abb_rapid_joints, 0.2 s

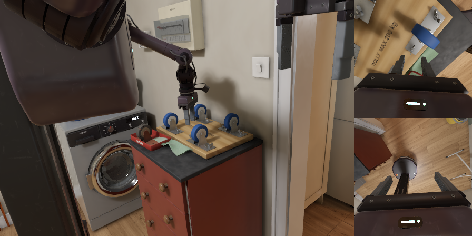R joints 141 48 -118 122 -84 34 158, 395 -202 441, 0 0 -100, 0 -100 0, 110. L joints 86 83 -116 92 -59 -2 -122, 373 498 127, 1 0 -100, -65 -76 0, 42. Torso joints 938. Base. Camera 115 -538 513, 18 93 -33, 97 -22 -11
T_ROB_R: MoveAbsJ [140.9,48.0,-117.9,121.9,-83.6,33.6,157.6], vmax, fine, tool0;
T_ROB_R: g_MoveTo 110.0;
T_ROB_L: MoveAbsJ [85.6,83.4,-115.7,92.4,-59.5,-1.8,-121.8], vmax, fine, tool0;
T_ROB_L: g_MoveTo 41.9;
Set_torso [937.7];
Set_base [0.0,0.0,0.0];

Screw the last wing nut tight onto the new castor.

T_ROB_L: MoveAbsJ [87.9,88.0,-110.8,98.7,-67.4,-3.7,-97.9], vmax, fine, tool0;
Set_base [0.0,0.1,0.0];
